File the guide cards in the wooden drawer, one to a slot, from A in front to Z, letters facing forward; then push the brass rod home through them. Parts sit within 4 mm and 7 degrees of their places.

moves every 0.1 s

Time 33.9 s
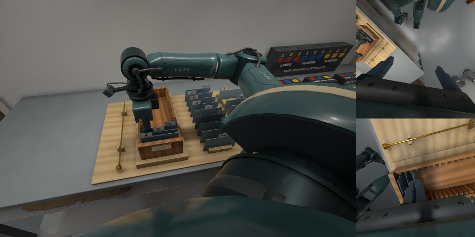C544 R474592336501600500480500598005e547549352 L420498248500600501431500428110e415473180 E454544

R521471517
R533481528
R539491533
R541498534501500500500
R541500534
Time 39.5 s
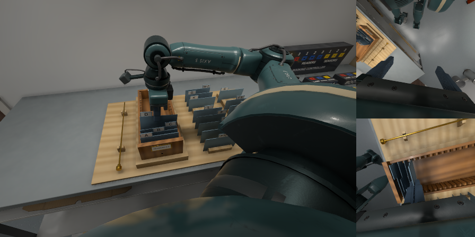C544 R482590342492600498480500598001e561546349 L420498248500600501431500428110e415473180 E454544

R497523499501500493500e484506504
R497521500501500493500e485507504
R498517500501500495500e489504503
R499509500e493503501
Re498501500
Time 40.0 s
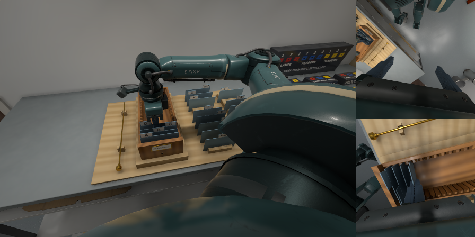C544 R480599342501600499480501598001e555549350 L420498248500600501431500428110e415473180 E454544

hold
hold
R500500500500500500510
R500500500500500500507
hold
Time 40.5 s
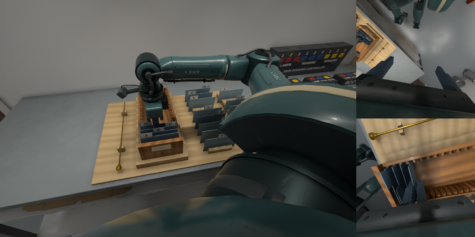C544 R480599342501600500480501598006e555549350 L420498248500600501431500428110e415473180 E454544

hold
R500497500
R500482500
R503467501
R519467503
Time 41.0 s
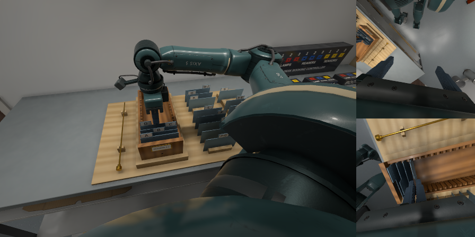C544 R482589342500600500480500598006e555547350 L420498248500600501431500428110e415473180 E454544

R538476507500500499516
R549487510
R553495511500500500500
R554500511
R553500510
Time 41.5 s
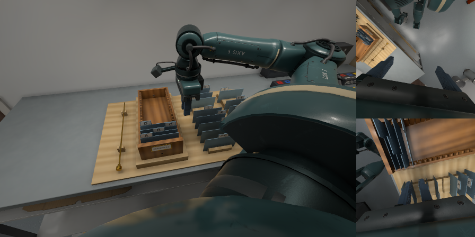C544 R509585347500600499480501598022e580539339 L420498248500600501431500428110e415473180 E454544

R553500510
R553500511501500500500e541486458
R554500511e536488456
R554499511e528489458
R554499511e524491459
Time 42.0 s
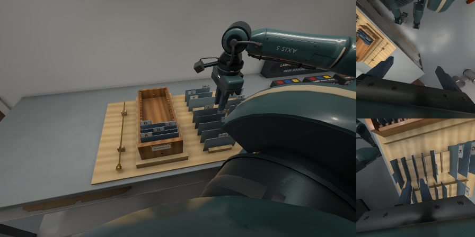C544 R538584353500600500480500598022e601531316 L420498248500600501431500428110e415473180 E454544

R554500511500501499500
R553501511
R553504511
R551511510
R546518509
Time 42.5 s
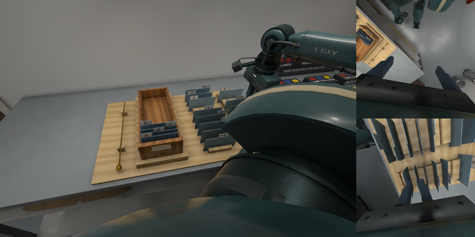C544 R566588359500600499481500598022e609528298 L420498248500600501431500428110e415473180 E454544

R531523506e503502490
R515524503e502505496
R505515502
hold
R499500500
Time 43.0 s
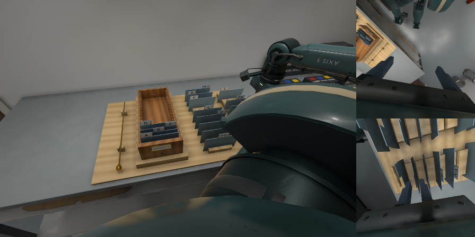C544 R573596360500600500481500598022e610529295 L420498248500600501431500428110e415473180 E454544

hold
hold
hold
R500511501
R499522502499500500500
R499527502
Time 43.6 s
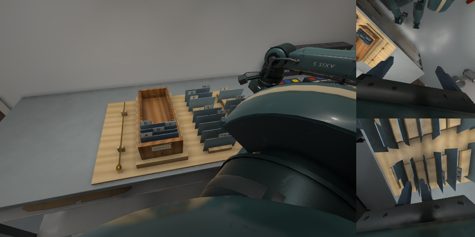C544 R572600360500600499481501598022e609529297 L420498248500600501431500428110e415473180 E454544

R500524501500500500478
R500515500
R500506500
R500502500
hold
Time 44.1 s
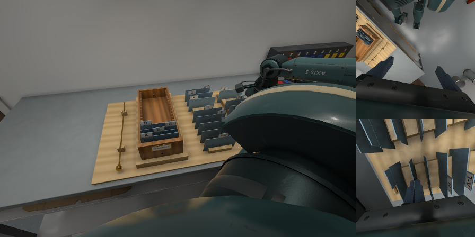C544 R572607361500600499481501598001e609529299 L420498248500600501431500428110e415473180 E454544

hold
R500498500
R500482500e502500494
R500464500e503498490
R500451499e502496491
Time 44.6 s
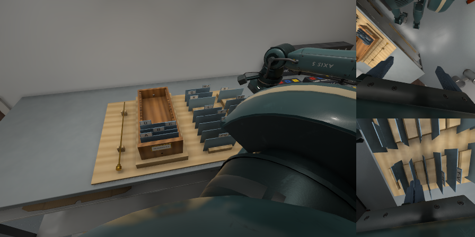C544 R572597361500600499481501598001e609529297 L420497248500600501431500428110e415473180 E454544

R499446499e501497495
R496446499e500497499
R489449499e498497506
R474458496e495498515
R459471494499500501500e494501521
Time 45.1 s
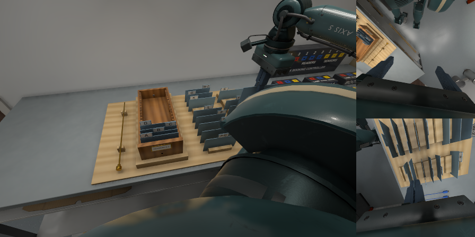C544 R564571359500600499481501598001e609527298 L420498248500600501431500428110e415473180 E454544

R449485492499500502500e490502528
R446495492499500502500e487503532
R445499491499500502500e485508535
R445500491500500503500
R444500491500500503500
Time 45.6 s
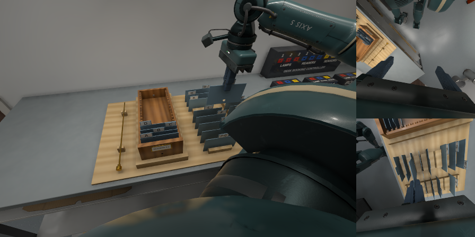C544 R535568355496600499481501598001e601530316 L420498248499600501431500428110e415473180 E454544

R445501491
R444501491499500502500
R444501492499500503500
R445500492500500503500
R445500491500500503500
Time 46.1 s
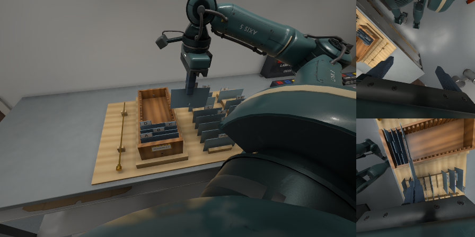C544 R505569350493600498480501598001e582538338 L420498248499600501431500428110e415473180 E454544

R445500491
R446504492499500502500
R455517493
R467530494
R483533497
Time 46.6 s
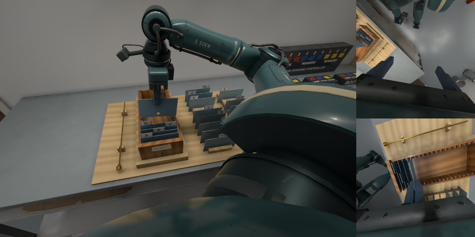C544 R481577346492600497480501598001e558546349 L420498248499600501431500428110e415473180 E454544

R494529499
R500517500
hold
hold
hold
R502507501
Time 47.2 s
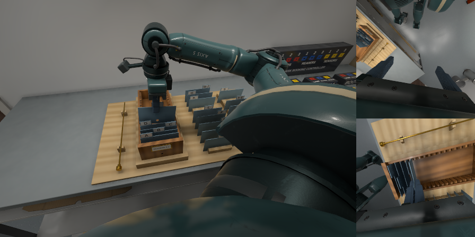C544 R481583346491600497480501598001e559549349 L420498248500600501431500428110e415473180 E454544

R503514501500499500500
R502517500
R500516499
R499520499501500496500
R497523500502500493500e486504504
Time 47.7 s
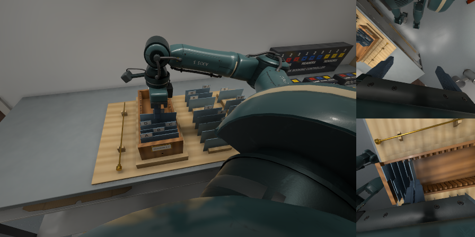C544 R481592346493600498480501598001e559551348 L420498248500600501431500428110e415473180 E454544

R497522500502500493500e486504504
R499516500501500495500e490505502
R500509499e494505500
R500503500500500499500
hold
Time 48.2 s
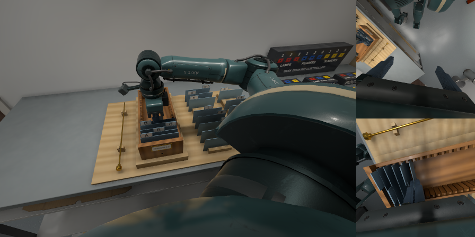C544 R480599346501600500479501598001e555553349 L420498248500600501431500428110e415473180 E454544

hold
R500500500500500500510
R500500500500500500507
hold
hold
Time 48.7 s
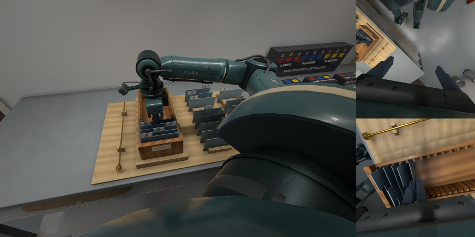C544 R480599346501600500480501598006e555553349 L420498248500600501431500428110e415473180 E454544

R500497500
R500482500
R503468501500500500516
R517467505
R534476511
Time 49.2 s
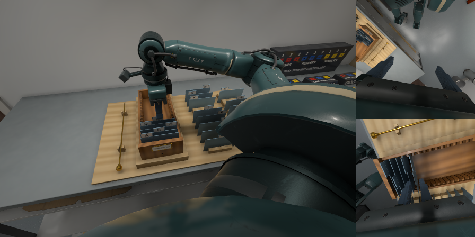C544 R485587347501600500480501598022e557549349 L420498248500600501431500428110e416473180 E454544

R546487515500501500500
R551495516
R551500516
R550503516501500500500
R549510516
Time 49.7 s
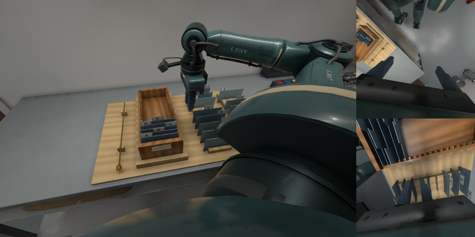C544 R512586356500600500480500598022e582539337 L420498248500600501431500428110e415473180 E454544

R545517515
R531522511
R516524505
R505516502
hold
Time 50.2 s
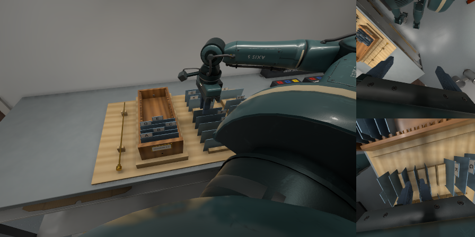C544 R524596360500600500481500598022e592533328 L420498248500600501431500428110e415473180 E454544

R500500500
hold
R500501500
R500511502
R500521503499500500500
R500525503
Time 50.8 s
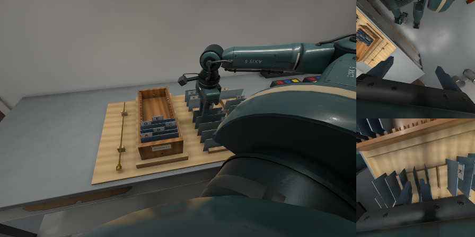C544 R524602361500600499481501598022e591534329 L420498248500600501431500428110e415473180 E454544

R500524501499500500478
R500516500
R500506500
R500501500
hold
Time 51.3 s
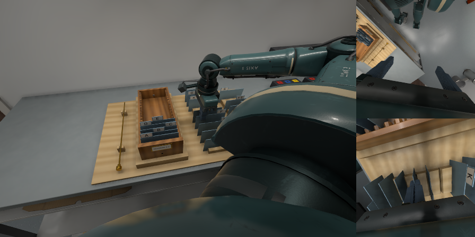C544 R524607361500600499481501598001e590535330 L420498248500600501431500428110e415473180 E454544

hold
R500497500
R500483500
R500466500
R500455499
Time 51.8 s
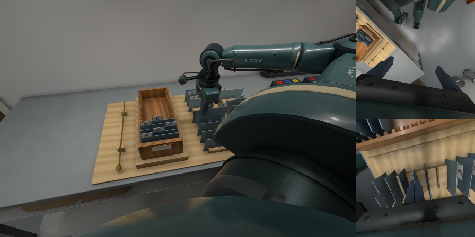C544 R524597361500600499481501598001e591533329 L420498248500600501431500428110e415473180 E454544

R500450499
R497448499
R491450498
R478459495500500502500
R464469492499500503500
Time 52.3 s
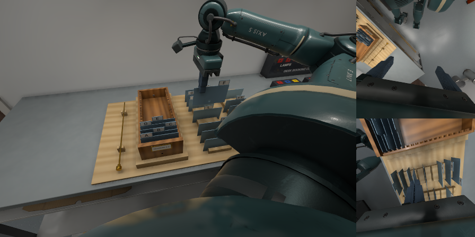C544 R517572359498600499480501598001e588535332 L420498248499600501431500428110e415473180 E454544

R454482490499500503500
R449493489499500502500e458515530
R448499488500500503500e457510525
R448500487500500503500
R448501487499500503500
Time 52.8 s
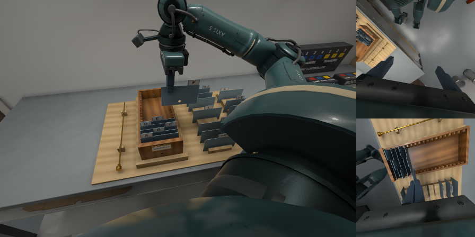C544 R490569353494600498480501598001e565543347 L420498248499600501431500428110e415473180 E454544

R449504488499500503500e459502514
R457517490e468500509
R468528493500500502500e479509504
R483532496e492514500
R495528499e501508499
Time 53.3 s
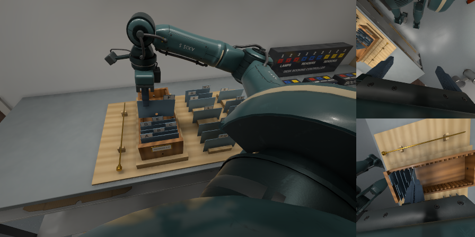C544 R473581349491600497480501598001e550547351 L420498248500600501431500428110e415473180 E454544

R500517500
hold
R500499500
hold
R501501500
R502506500
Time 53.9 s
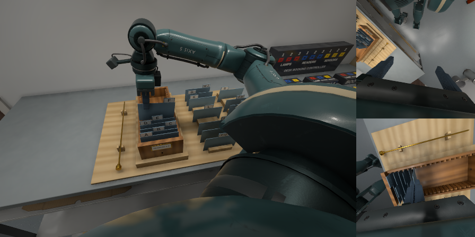C544 R473582349491600497480501598001e551547351 L420497248500600501431500428110e416473181 E454544

R503512501
R502515500
R500516499
R498520499501499496500
R497524499502499493500
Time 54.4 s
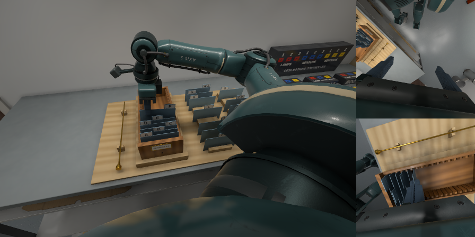C544 R473590349492600498480501598001e551550351 L420497248500600501431500428110e416473181 E454544

R497524500501500493500
R498518500501501495500
R499509500
R500503500
hold
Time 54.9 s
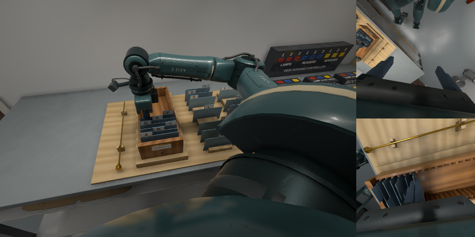C544 R472598348500600500480500598001e547552351 L420497248500600501431500428110e416473181 E454544

hold
R500499500500500500510
R500499500500500500507
hold
hold
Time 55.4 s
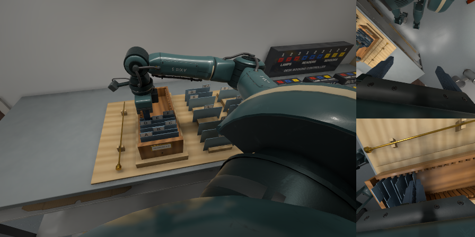C544 R472598348500600500480500598005e547552351 L420497248500600501431500428110e416473181 E454544

R500497500
R500482500
R502467502500500500517
R514468514
R528477528
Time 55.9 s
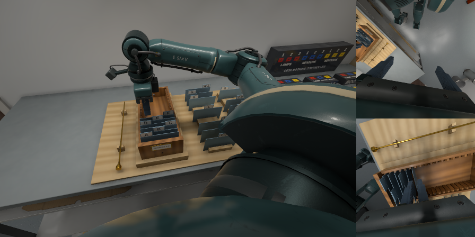C544 R474587351500600500480500598016e548549352 L420497248500600501431500428110e416473181 E454544

R537488535
R539495537
R540499539
R539500538501500499500
R540500539
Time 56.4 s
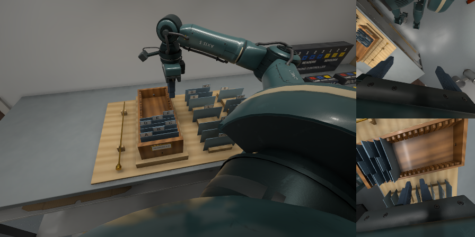C544 R495584371500600499480501598022e565544347 L420497248500600501431500428110e416473181 E454544

R540501539
R540502539
R539503538
R538509537
R535516534e507497496
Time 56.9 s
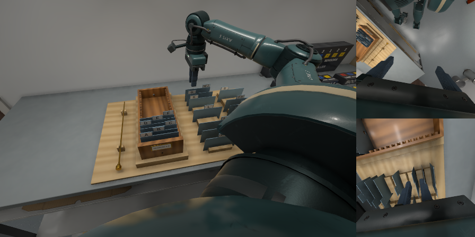C544 R516586392500600499480501598022e573543343 L420497248500600501431500428110e416473181 E454544

R525522524
R513523512
R504516504
hold
hold
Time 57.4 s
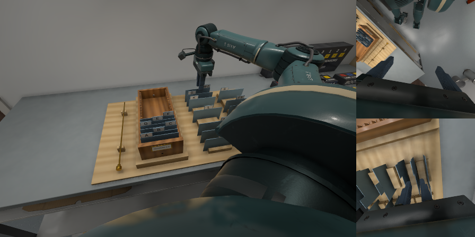C544 R524595398500600499480501598022e574544343 L420498248500600501431500428110e415473180 E454544

hold
hold
R499512502
R499523503
R499528502499500500500
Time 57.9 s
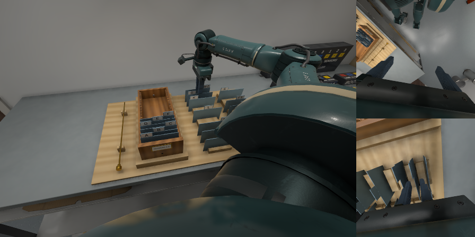C544 R523601399500600499480501598022e573545343 L420498248500600501431500428110e415473180 E454544

R499525501499501500478
R500517500
R500507500
R500501500
hold
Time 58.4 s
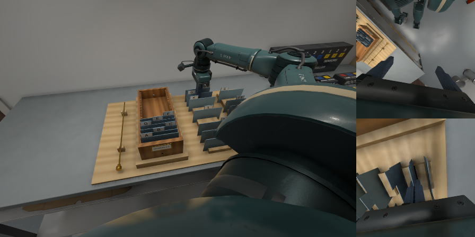C544 R523607399500600499481501598001e572546343 L420498248500600501431500428110e415473180 E454544

R500500500
R500497500
R500483500
R500466500
R500454500
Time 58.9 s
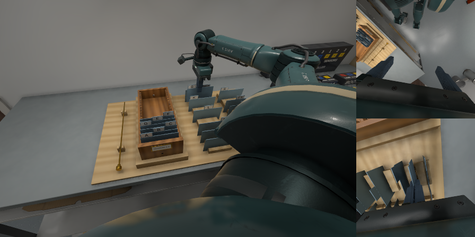C544 R523598399500600499481501598001e573545343 L420498248500600501431500428110e415473180 E454544

R499449499
R494451494
R488457487
R477470477500499501500
R467485467500499503500
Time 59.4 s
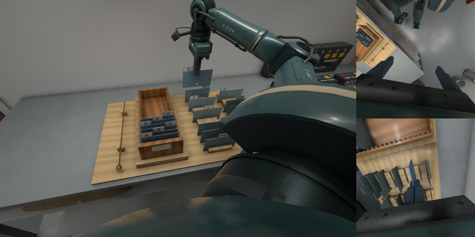C544 R516576392499600499480501598001e571542344 L420498248500600501431500428110e415473180 E454544

R463495463499500503500
R462499462499500503500
R462500462499500503500e493499504
R462500462499500503500e489500505
R462500462499500503500
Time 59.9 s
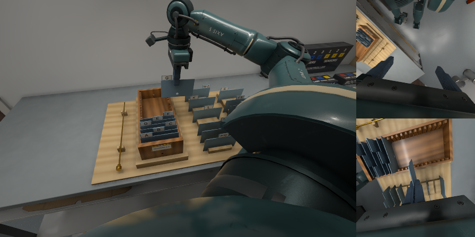C544 R495575371494600499480500598001e567542346 L420498248500600501431500428110e415474180 E454544

R462502462499499503500
R463505463499500503500
R466509466
R477517476
R488521488
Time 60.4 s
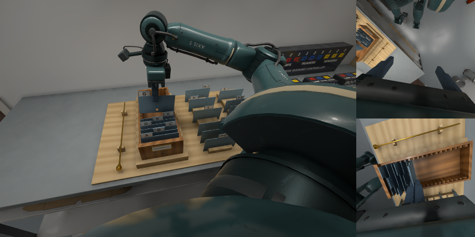C544 R479581355491600498480500598001e557546350 L420498248500600501431500428110e416473180 E454544

R496515496
hold
hold
hold
R502508500
R504516501
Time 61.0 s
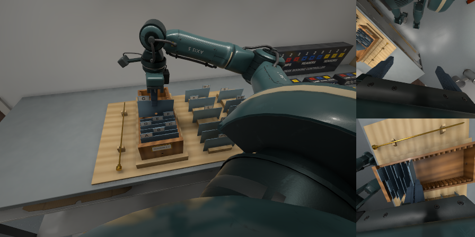C544 R479584354491600498480500598001e557548350 L420498248500600501431500428110e415473180 E454544

R503518500
R500516500500499499500
R498519500500499496500
R497523499501500494500
R497522499501500493500
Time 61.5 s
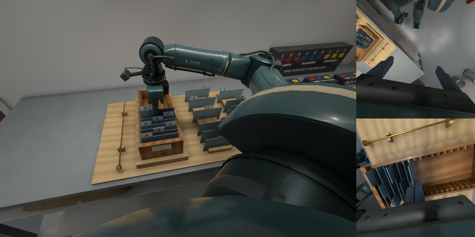C544 R479595354496600498480501598001e556551350 L420498248500600501431500428110e415473180 E454544

R498517500501500495500
R499508500
hold
hold
R500500500500500500510
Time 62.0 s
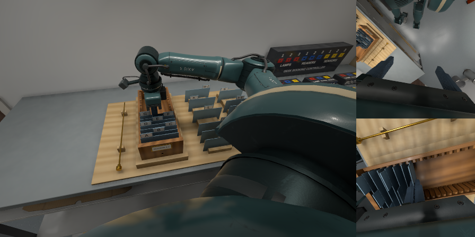C544 R478599354500600499480501598001e553553350 L420498248500600501431500428110e415473180 E454544

R500500500500500499507
hold
hold
R500490500
R500473500
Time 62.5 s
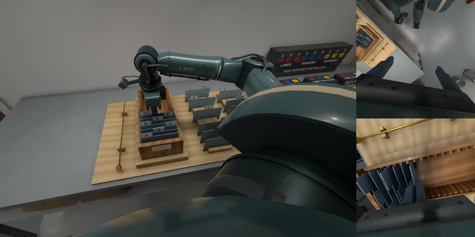C544 R478598354501600499480501598006e552552350 L420498248500600501431500428110e415473180 E454544

R510466503
R528471507
R543482511500500500516
R550492514
R552498515500500500500
